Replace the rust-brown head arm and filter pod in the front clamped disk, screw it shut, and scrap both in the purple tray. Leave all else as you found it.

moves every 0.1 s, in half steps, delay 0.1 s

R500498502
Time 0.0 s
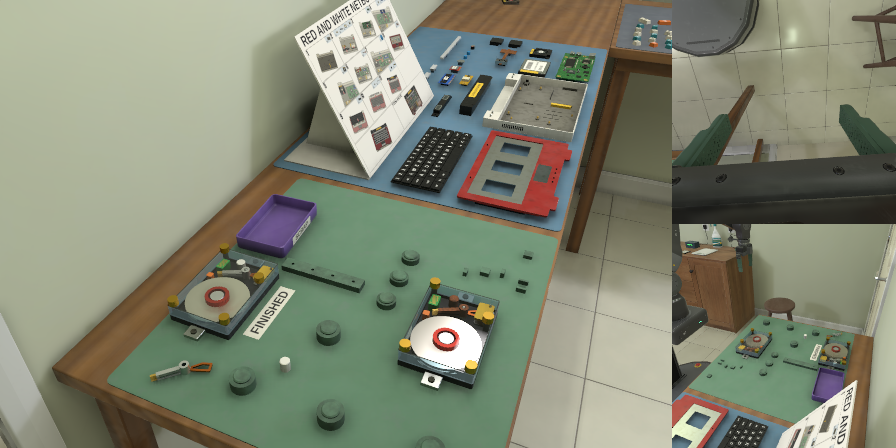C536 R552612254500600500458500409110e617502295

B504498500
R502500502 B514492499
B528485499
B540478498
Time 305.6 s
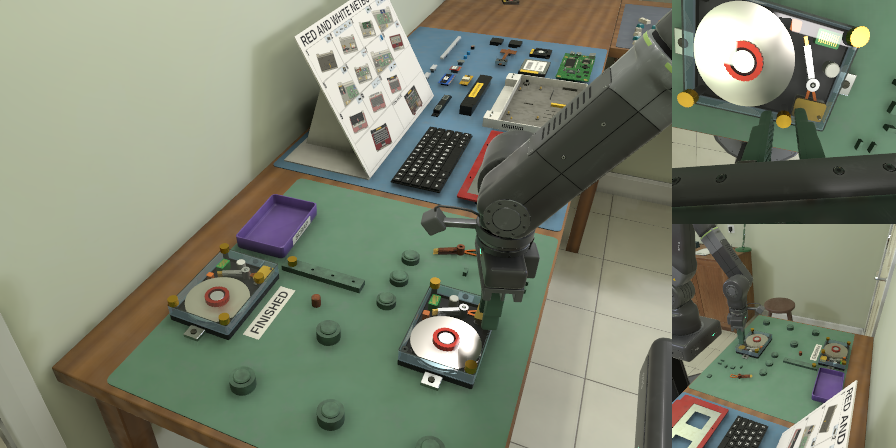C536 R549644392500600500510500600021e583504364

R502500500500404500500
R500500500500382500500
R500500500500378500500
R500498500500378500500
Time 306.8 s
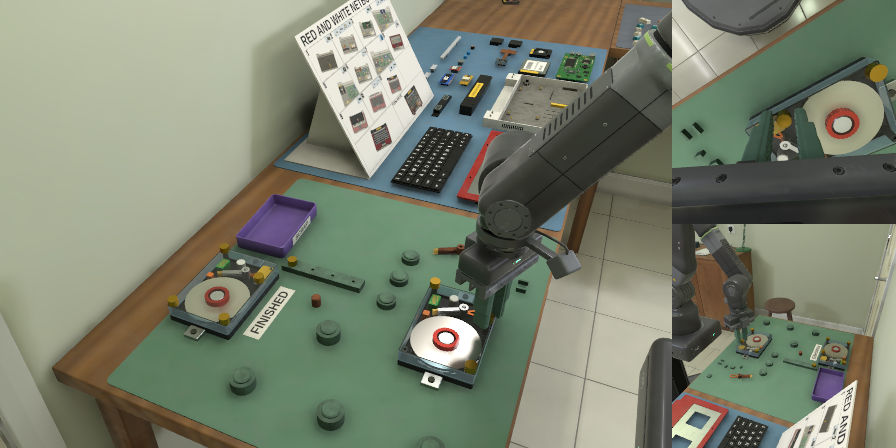C536 R549644392500600500431500427021e583504364

R502498500500386500479
R500498500500428500500
R500500500500472500500
hold
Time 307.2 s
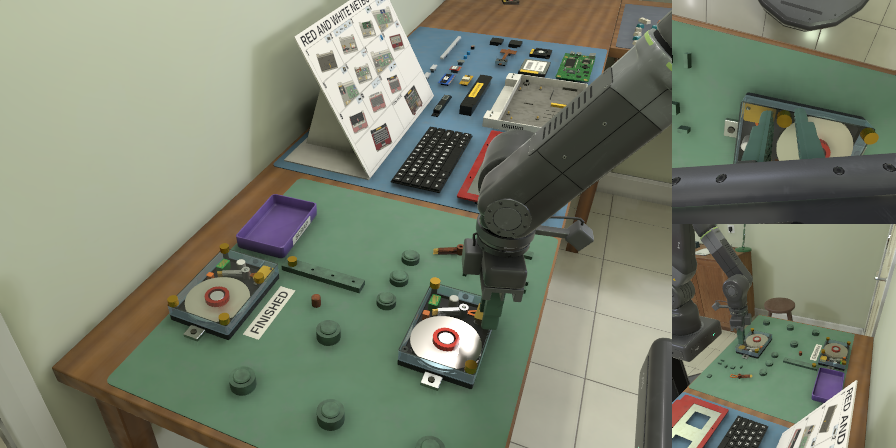C536 R549644392500600500490500401021e583504364

hold
hold
R502500500500510500500
R502500500500550500500
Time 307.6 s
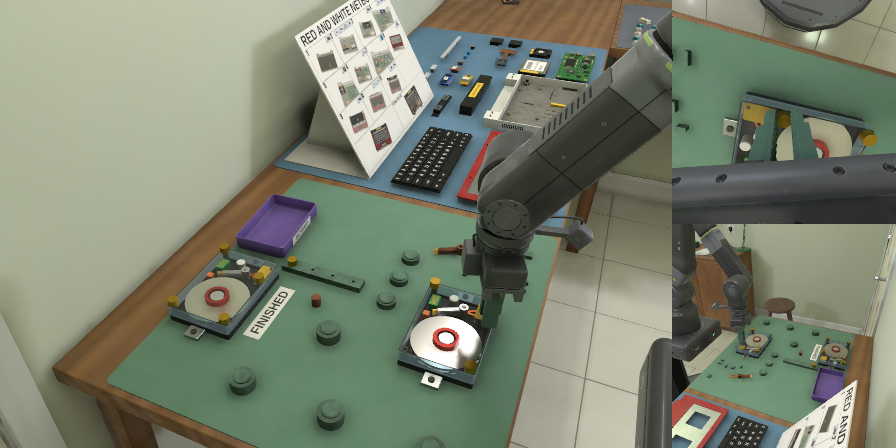C536 R549644392500600500490500401013e583504364

R502500500500594500500
R502500500500618500500
R502500500500622500500
R502500500500622500500
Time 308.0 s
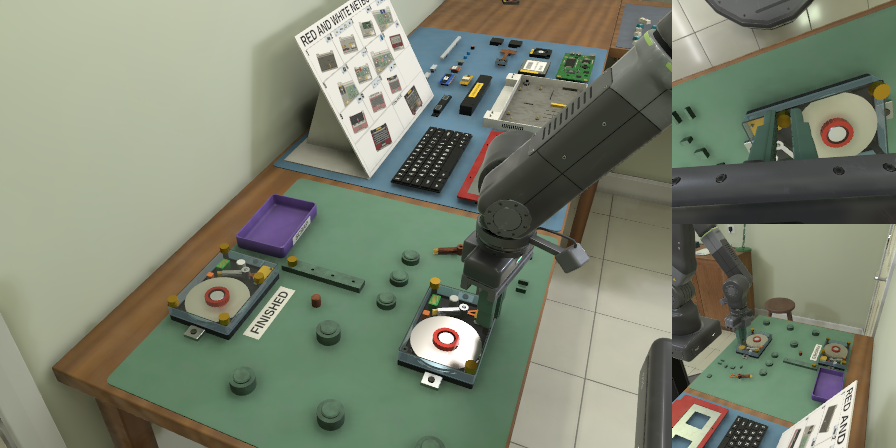C536 R549644392500600500422500438013e583504364

R502500500500622500500
R502500500500622500500
R502500500500622500500
R502500500500622500500
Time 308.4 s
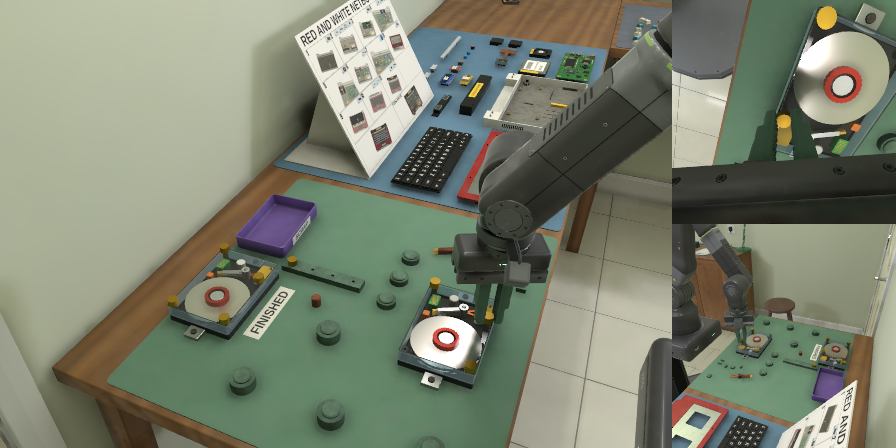C536 R549644392500600500401500511013e583504364

R502500500500622500500
R502500500500624500500
R500500500500624500500
R500500500500624500500
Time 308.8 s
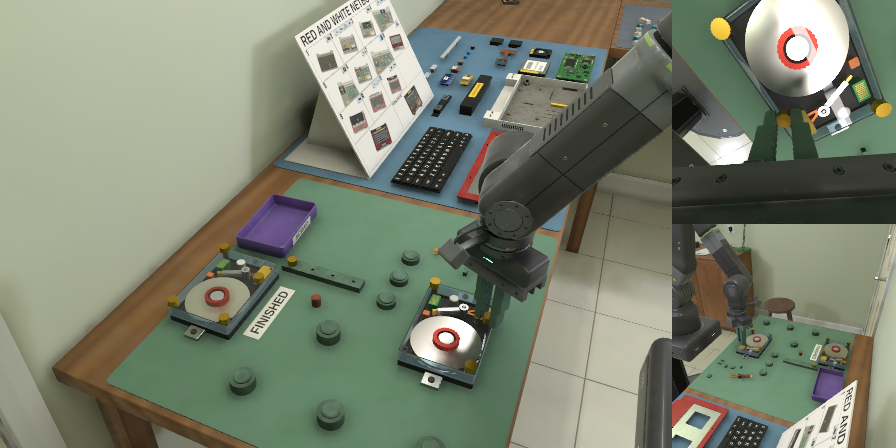C536 R549644392500600500446500584013e583504364

R500500500500616500512
R500500500500574500500
hold
R500500500500506502500
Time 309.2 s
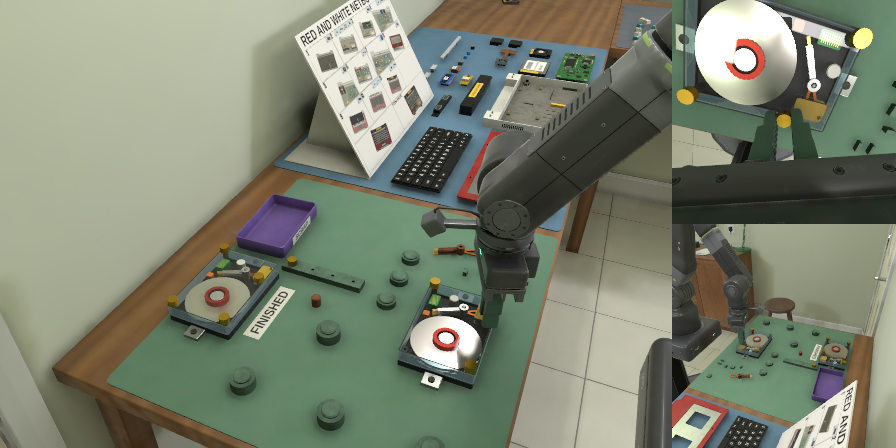C536 R549644392500600500509500600013e582504364

hold
hold
R502498500
hold
hold
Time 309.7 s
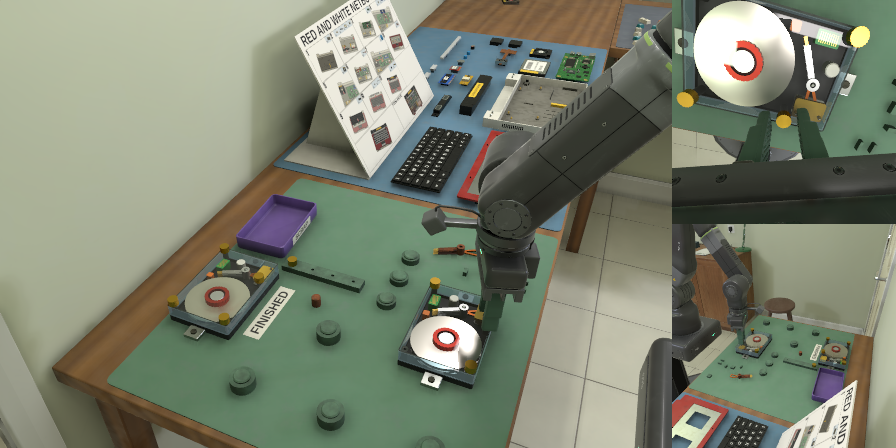C536 R549644392500600500510500599025e583504364

hold
R500494500
R500488500
R502482500
R500476500500496500500
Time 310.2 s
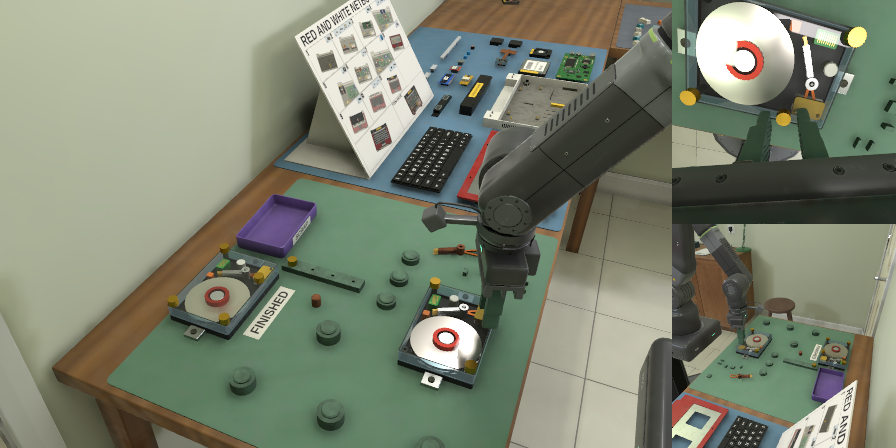C536 R549642392500600500510500599025e584503363

R490472504500474500500
R475472513500448500500
R449476528500426500500
R428484540500414500500
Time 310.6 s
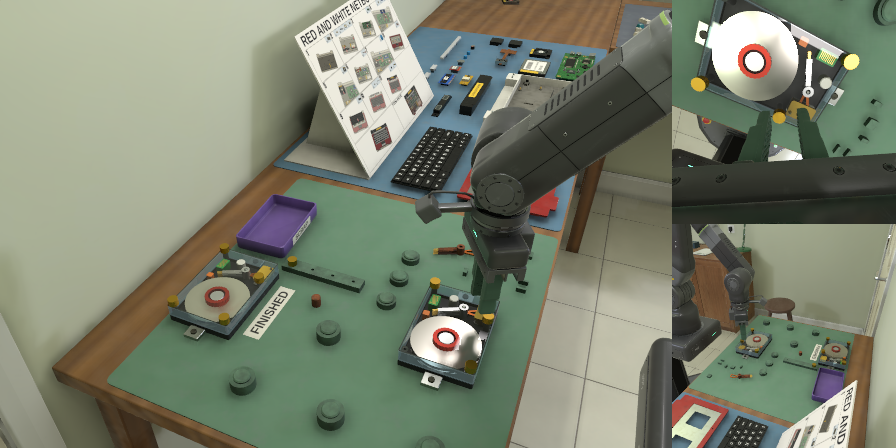C536 R545637394500600500484500599025e588502362

R416490544502410500500
R416496544502408500500
R416498544500408500500
R416500546500410500500
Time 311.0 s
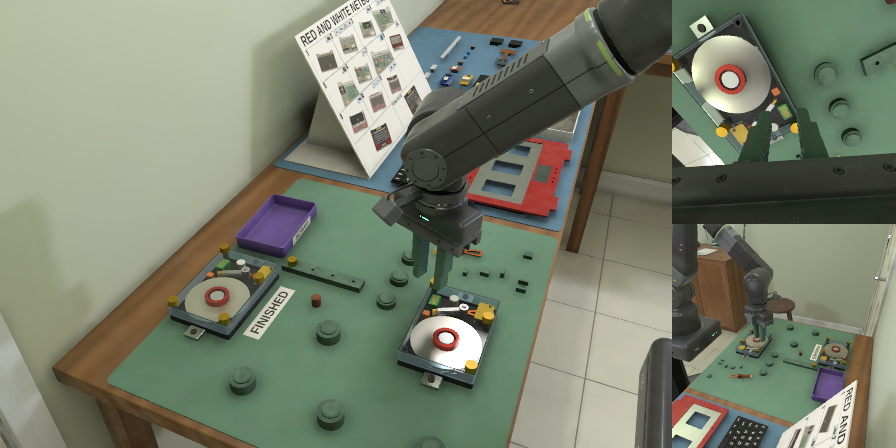C536 R528635404500600500427500568025e578506367

R418500546500410500500
R418500544500408500500
R418498544500408502500
R418498544500408502500
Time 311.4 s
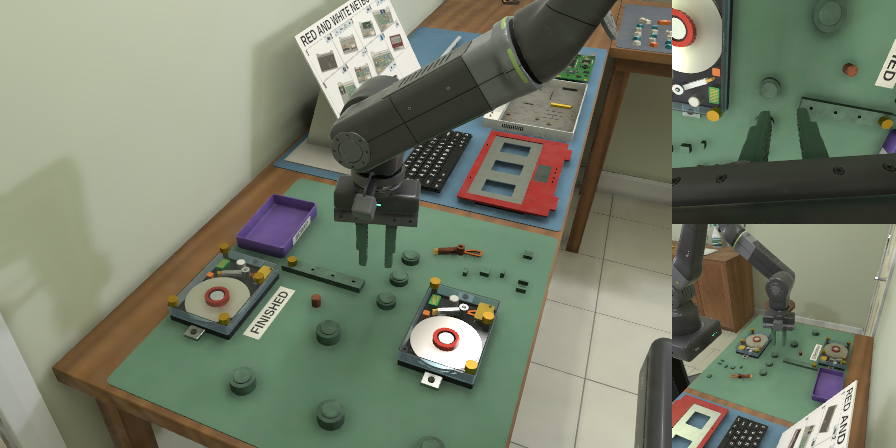C536 R507635415500600500400500499025e563515374

R418500544500410500500
R416504544500410500500
R416512544500408502500
R422524542500410502500
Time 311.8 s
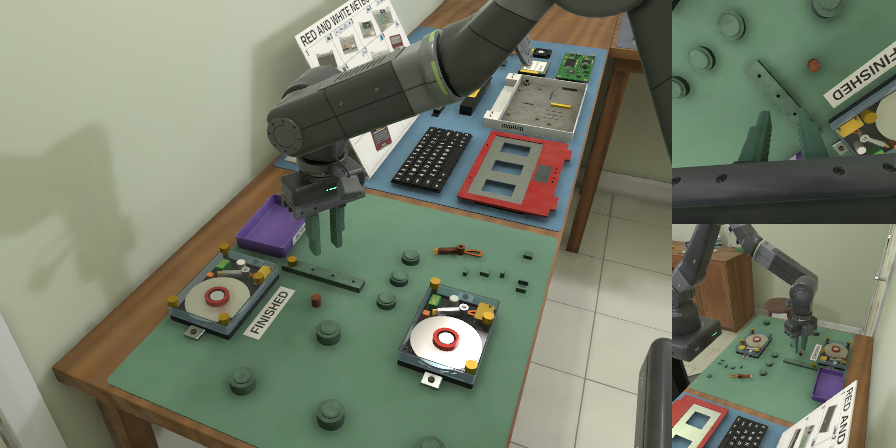C536 R489636424500600499422500437025e552526380

R442538533502420502500
R465546520502434502500
R484530507500460502500
R496510500
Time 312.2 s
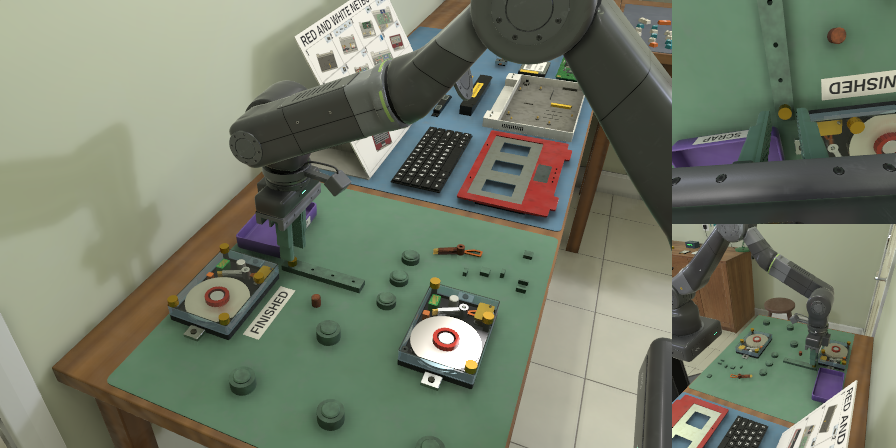C536 R480645429500600500459500409025e543535384

R502498500500498500500
hold
hold
R502506500500504500500
R502512500500506500500
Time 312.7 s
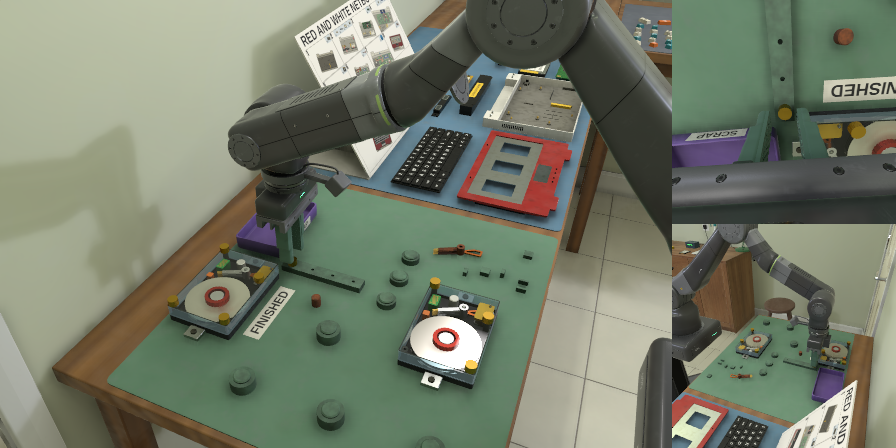C536 R480644430500600500460500408025e543535384

R502514500
R502512498
R502510498
R500506498500500500475
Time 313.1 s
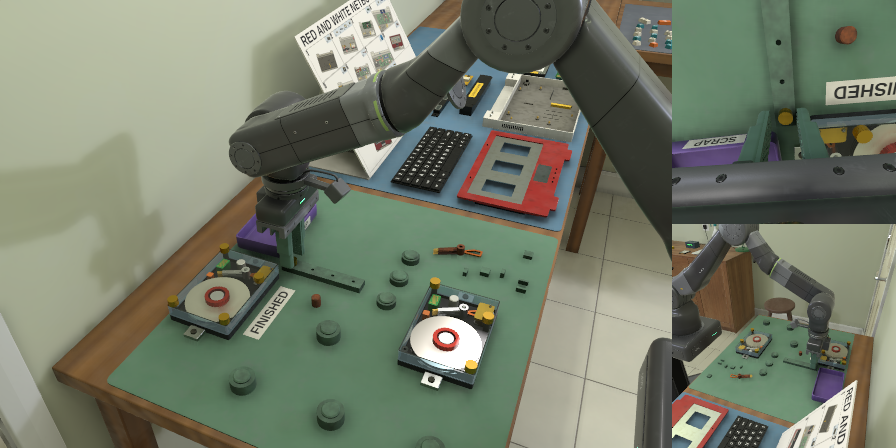C536 R480647430500600500458500409025e542537385

R500502500500498500500
R502500500502496500500
R502498500502496502500
hold
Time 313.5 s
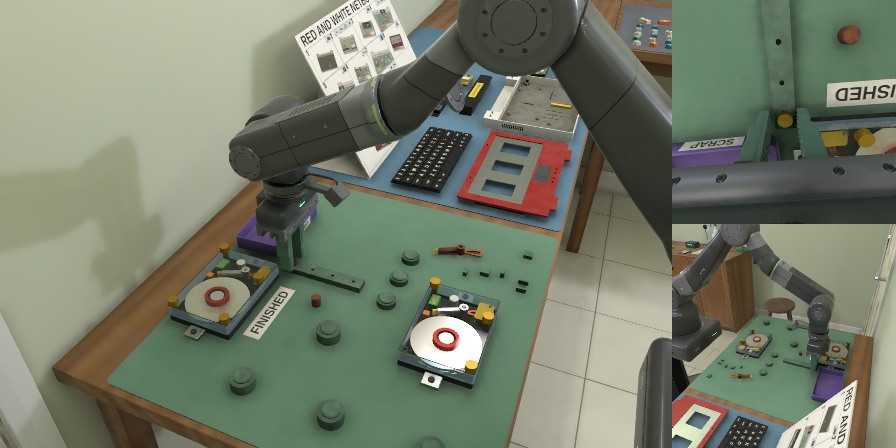C536 R480649430500600500459500409025e542537385

hold
hold
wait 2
R502492498
R502482498
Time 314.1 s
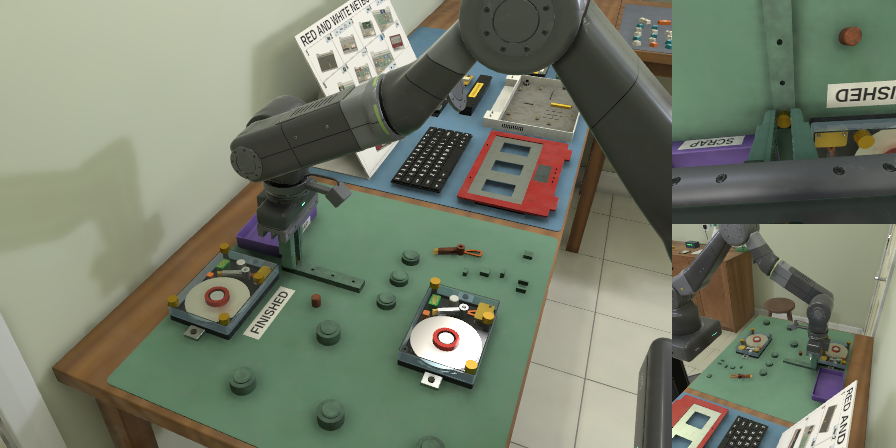C536 R480648430500600500460500408013e542537385

R502472500
R502466498500494500500
R508460492500470498500
R517458481500442500500
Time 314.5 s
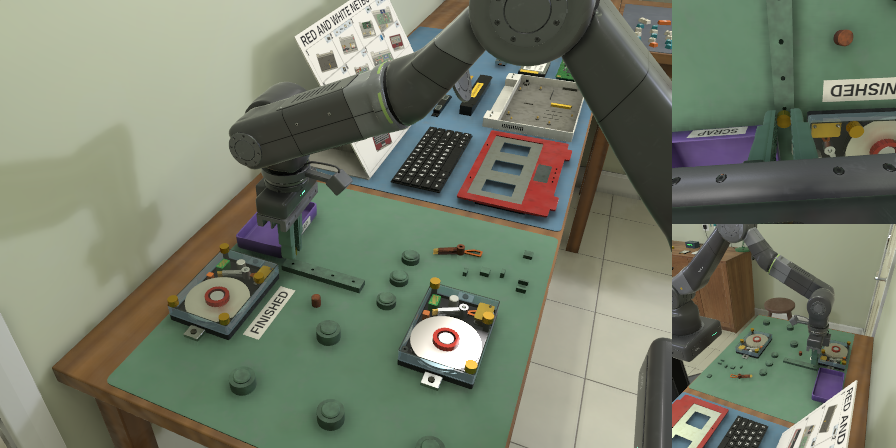C536 R480643429500600500464500407013e544534384

R532464462500418500500
R544472448500404500500
R549484440500398498500
R549492438500398498500
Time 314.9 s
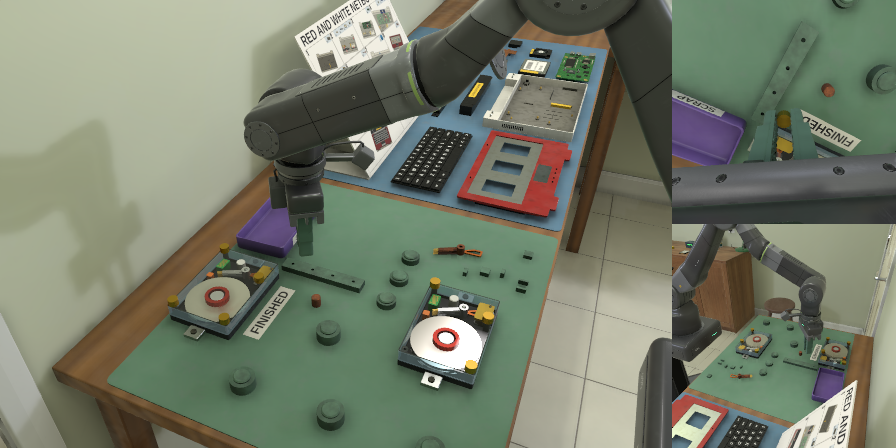C536 R488636419500600500534500406013e552524377

R549496440500398500500
R551498439498396500500
R551498439500396500500
R549500440500398500500
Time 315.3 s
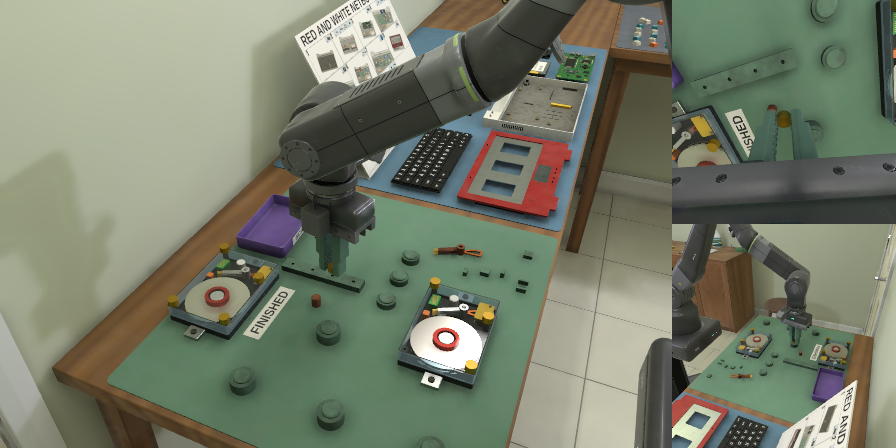C536 R498636408500600500585500447013e558518372

R549498440500398500500
R549498440500396498500
R551498439500396498500
R551502439500398500500
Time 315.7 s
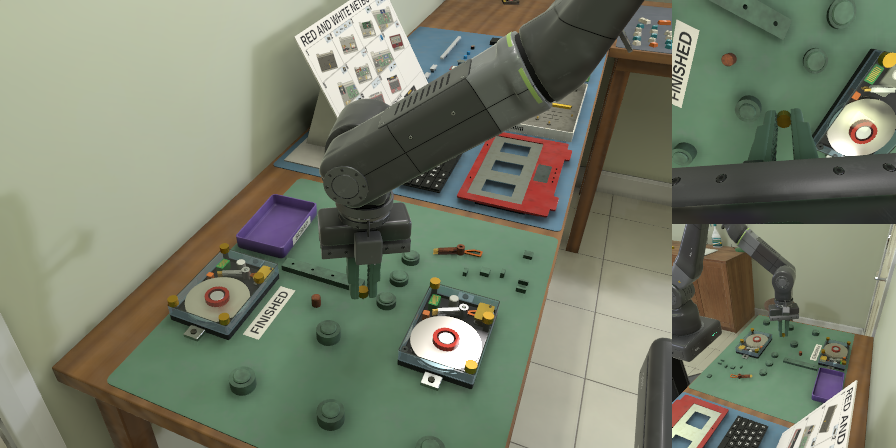C536 R508635395500600500598500520013e565512365

R549504440498398500500
R547508444498400500500
R536514456500410500500
R525518473500424500500
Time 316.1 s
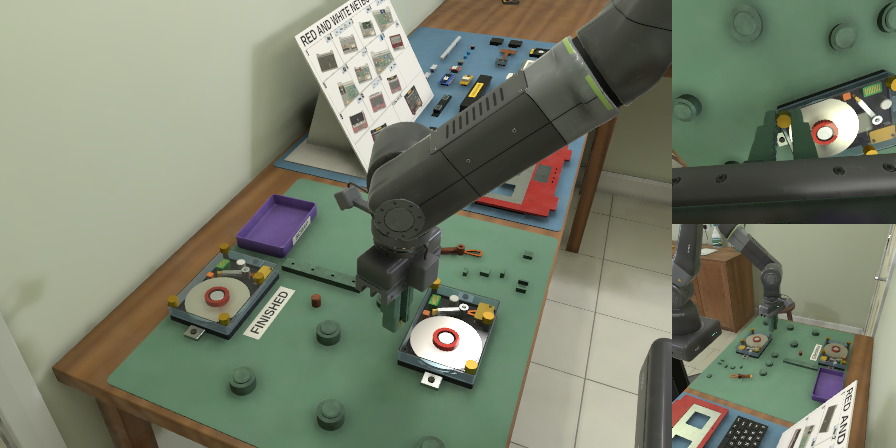C536 R518637383500600500559500581013e572508359

R511516487500456500500
R504512496500484500500
hold
hold
